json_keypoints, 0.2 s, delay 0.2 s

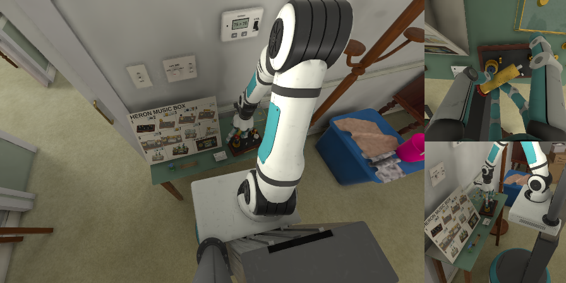R 432 -79 146, -1 1 -100, -73 -69 0, 19, tips 0 -19 146, 92 -30 144, 10 14 145, -10 14 146, -89 -29 145. Camera 5 172 915, 46 -10 -88, -21 -98 0
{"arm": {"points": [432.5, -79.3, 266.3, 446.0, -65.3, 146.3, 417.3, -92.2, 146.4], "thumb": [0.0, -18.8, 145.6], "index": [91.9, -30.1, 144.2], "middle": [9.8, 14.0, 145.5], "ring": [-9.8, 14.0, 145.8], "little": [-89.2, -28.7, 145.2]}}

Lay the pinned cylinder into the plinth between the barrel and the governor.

{"arm": {"points": [452.1, -121.0, 248.7, 463.7, -117.8, 128.6, 439.7, -124.3, 128.7], "thumb": [0.0, 1.2, 133.4], "index": [91.2, -30.1, 144.6], "middle": [7.8, -2.0, 137.5], "ring": [-7.9, -2.9, 136.8], "little": [-89.5, -28.8, 145.0]}}
